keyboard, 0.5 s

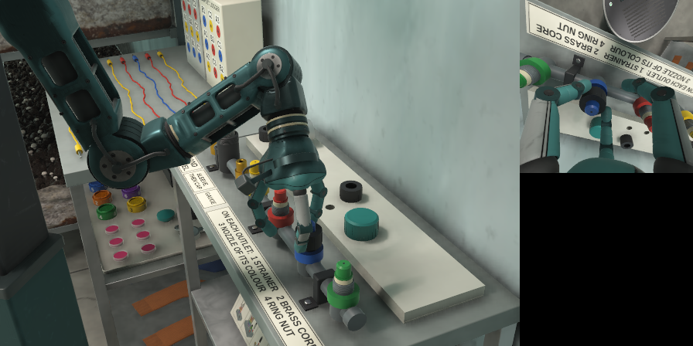R 26 519 750, 0 100 -1, -22 1 97, 52, tips 0 -35 153, 31 18 153, -28 16 152. Base. Camera 1468, -2 48 87, 100 5 0

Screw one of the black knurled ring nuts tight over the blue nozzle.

> d16 s3 z2 middle -2 1 0
